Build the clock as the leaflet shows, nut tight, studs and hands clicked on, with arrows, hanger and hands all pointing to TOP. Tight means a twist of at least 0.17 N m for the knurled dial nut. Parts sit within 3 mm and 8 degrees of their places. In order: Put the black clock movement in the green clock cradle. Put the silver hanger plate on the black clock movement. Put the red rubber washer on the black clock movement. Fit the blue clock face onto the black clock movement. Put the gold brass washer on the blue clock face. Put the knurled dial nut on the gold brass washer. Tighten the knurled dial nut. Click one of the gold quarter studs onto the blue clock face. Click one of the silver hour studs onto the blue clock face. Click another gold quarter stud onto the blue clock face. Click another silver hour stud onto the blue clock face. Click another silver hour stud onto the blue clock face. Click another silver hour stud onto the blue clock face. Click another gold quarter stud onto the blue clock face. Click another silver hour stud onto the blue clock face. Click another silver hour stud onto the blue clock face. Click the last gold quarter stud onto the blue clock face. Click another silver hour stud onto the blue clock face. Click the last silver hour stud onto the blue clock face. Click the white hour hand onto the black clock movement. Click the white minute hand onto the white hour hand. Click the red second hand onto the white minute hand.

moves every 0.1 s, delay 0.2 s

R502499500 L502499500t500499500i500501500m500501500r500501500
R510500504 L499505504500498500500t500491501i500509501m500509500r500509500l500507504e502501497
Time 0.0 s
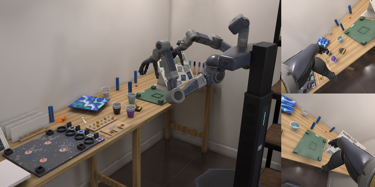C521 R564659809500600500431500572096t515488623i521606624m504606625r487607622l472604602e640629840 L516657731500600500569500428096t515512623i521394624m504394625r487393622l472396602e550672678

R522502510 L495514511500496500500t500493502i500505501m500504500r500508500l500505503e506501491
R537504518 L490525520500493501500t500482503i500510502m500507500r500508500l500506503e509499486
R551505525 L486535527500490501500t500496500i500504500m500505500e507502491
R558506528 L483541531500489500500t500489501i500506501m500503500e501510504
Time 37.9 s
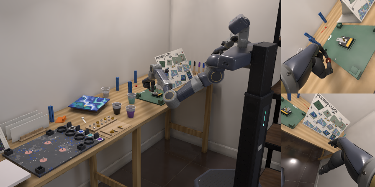C521 R650669851500600500431500572096t515488623i521606624m504606625r487607622l472604602e735656845 L520712803500600500541499409009t518470606i518437608m506456564r490458557l478459552e548689707

L523502542e500493536
L516503530
L510505519
L505504508
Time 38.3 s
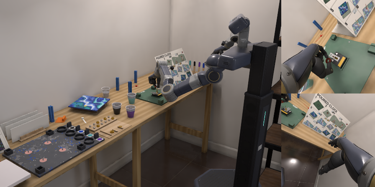C521 R650669851500600500431500572096t515488623i521606624m504606625r487607622l472604602e735656845 L530713825500600499540499409009t518470606i518437608m506456564r490458557l478459552e547686725

hold
hold
hold
hold
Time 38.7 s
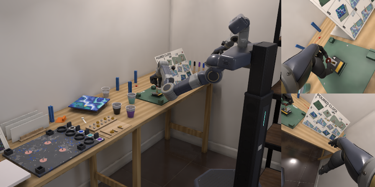C521 R650669851500600500431500572096t515488623i521606624m504606625r487607622l472604602e735656845 L532714829500600500541500409009t518470606i518437608m506456564r490458557l478459552e548685730

hold
L499499498
hold
L500500498
hold
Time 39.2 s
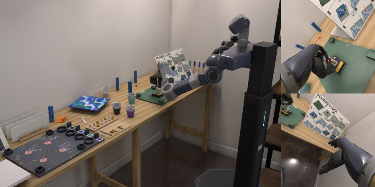C521 R650669851500600500431500572096t515488623i521606624m504606625r487607622l472604602e735656845 L532714828500600500541500409009t518470606i518437608m506456564r490458557l478459552e548686729

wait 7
L500500500500501500500
L499502502
L499503501
L500504500
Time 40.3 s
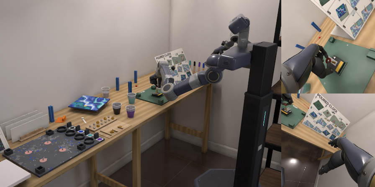C521 R650669851500600500431500572096t515488623i521606624m504606625r487607622l472604602e735656845 L532714828500600500540500408009t518470606i518437608m506456564r490458557l478459552e548686729

L501505499
L501506498
L500505498
L500505499
